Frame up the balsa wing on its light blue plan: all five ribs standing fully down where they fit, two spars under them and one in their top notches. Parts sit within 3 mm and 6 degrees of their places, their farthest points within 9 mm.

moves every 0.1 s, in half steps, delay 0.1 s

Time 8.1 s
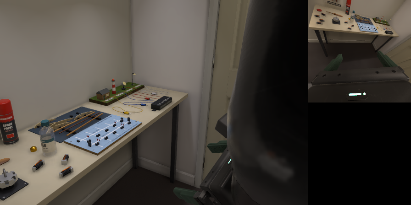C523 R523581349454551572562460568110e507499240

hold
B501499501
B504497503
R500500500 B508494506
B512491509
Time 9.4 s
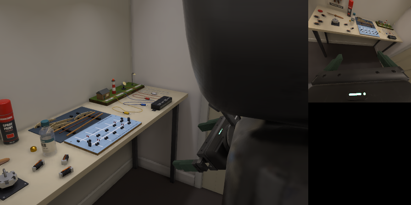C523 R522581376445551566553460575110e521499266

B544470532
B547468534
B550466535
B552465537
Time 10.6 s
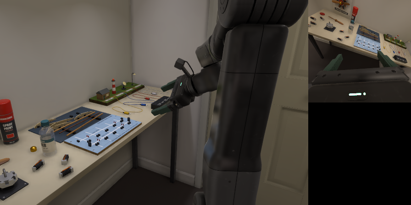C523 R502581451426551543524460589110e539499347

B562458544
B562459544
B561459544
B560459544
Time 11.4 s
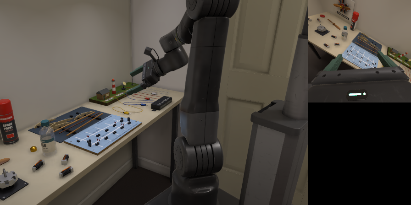C523 R473581496417551523501460592110e535499400

B553464538
B550466536
B547468534
B545469533
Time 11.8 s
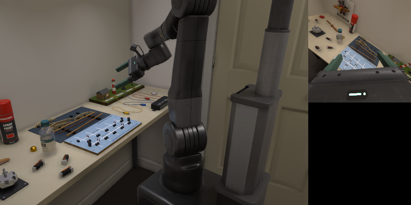C523 R456581514415551514491461591110e528499427

B542471531
B539473528
B535475525
B532477523
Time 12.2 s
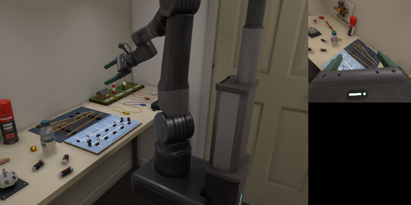C523 R441581527414551506483461590110e520499447

B529480521
B525483518
B521485515
B517488512
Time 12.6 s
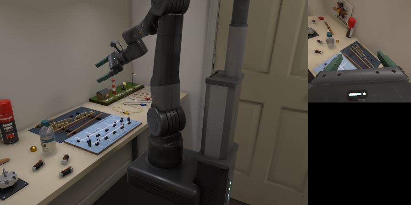C523 R429581535414551500477461589110e513499463

B513491510
B509494507
B505496504
hold
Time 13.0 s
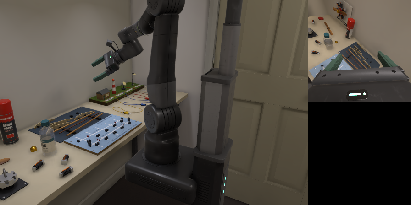C523 R425581538414551498475461588110e510499468

hold
hold
hold
hold
R493486504500494494460
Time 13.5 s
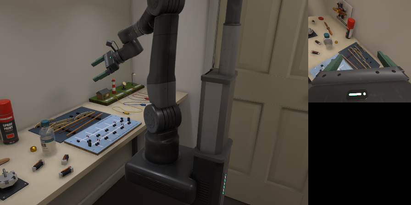C523 R426581538414551498475460588110e510499468

R484470510500486485460
R472452520499474473460
R463440526499462465500
R457440532500456459460
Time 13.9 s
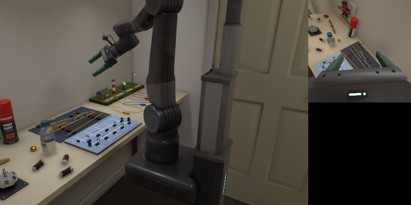C523 R422575540421560489461464585091e508499471

R455448534499456457460
R458462536499456457462
R463474532498458459500
R470486527498466468500
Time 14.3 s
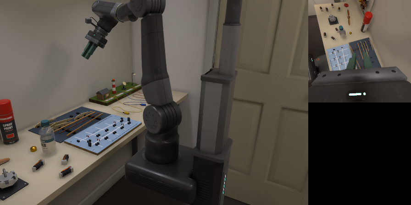C523 R412563549456583465424486563013e487505494

R478494518500474477500
R488496509500484485500
R495498503500492494500
hold
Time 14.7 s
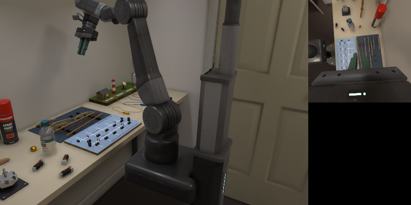C523 R408562553477588460413500550013e477510501

hold
hold
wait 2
R503498495
hold
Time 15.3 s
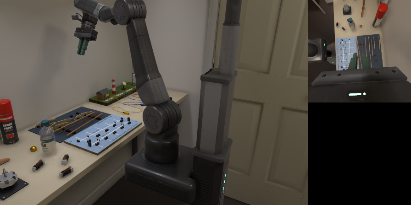C523 R408562553477588459413500549013e477510501

hold
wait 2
R501504498e499508502
R501516498e499520502
R501528498e499532502
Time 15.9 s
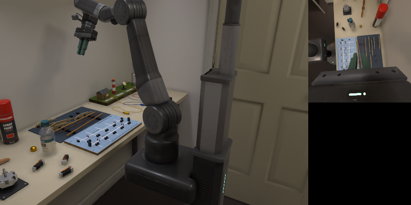C523 R408562553477588459413500549013e477510501

R501540498e498540501
R503550497e498544501
R503554497e498544501
R501546498500500500500e498544501
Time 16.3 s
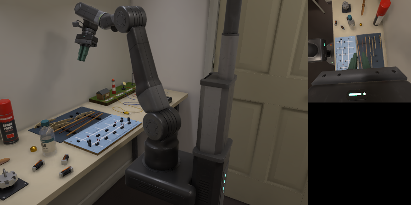C523 R408571553477588459413500549013e477518501

R501540498e499544502
R501538498e498544501
R501542498e500542500
R501540498e500542500
